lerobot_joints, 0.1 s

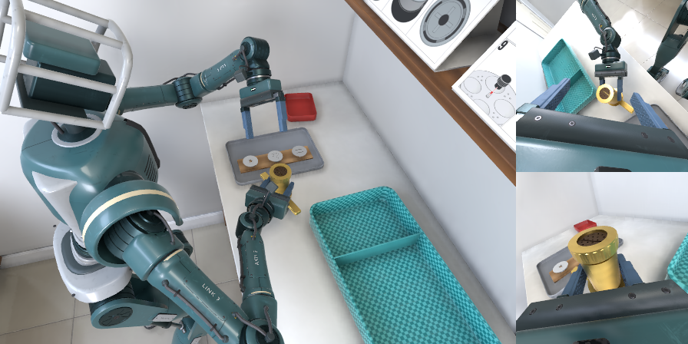R joints 43 67 -76 132 -20 -31 -96, 454 -132 92, 80 54 -25, 56 -83 0, 54. L joints 70 5 -40 84 -85 97 -89, 436 -81 264, -27 -69 -67, -40 72 -57, 110. Torso joints 368. Base. Camera 65 -679 902, 33 57 -75, 86 -52 -2
{"right_j1.pos": 43.2, "right_j2.pos": 66.6, "right_j3.pos": -75.5, "right_j4.pos": 131.9, "right_j5.pos": -19.9, "right_j6.pos": -31.4, "right_j7.pos": -96.5, "right_grip.pos": 49, "left_j1.pos": 70.4, "left_j2.pos": 5.5, "left_j3.pos": -39.8, "left_j4.pos": 83.5, "left_j5.pos": -85.4, "left_j6.pos": 97.4, "left_j7.pos": -89.1, "left_grip.pos": 100, "t1.pos": 368.4, "forward.pos": 0.0, "left.pos": 0.0, "turn_left.pos": 0.0}

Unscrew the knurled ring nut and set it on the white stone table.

{"right_j1.pos": 43.1, "right_j2.pos": 66.7, "right_j3.pos": -75.3, "right_j4.pos": 132.2, "right_j5.pos": -20.1, "right_j6.pos": -31.4, "right_j7.pos": -96.3, "right_grip.pos": 40, "left_j1.pos": 77.5, "left_j2.pos": 0.3, "left_j3.pos": -50.2, "left_j4.pos": 77.7, "left_j5.pos": -88.6, "left_j6.pos": 100.1, "left_j7.pos": -97.0, "left_grip.pos": 100, "t1.pos": 368.2, "forward.pos": -0.1, "left.pos": 0.0, "turn_left.pos": 0.0}
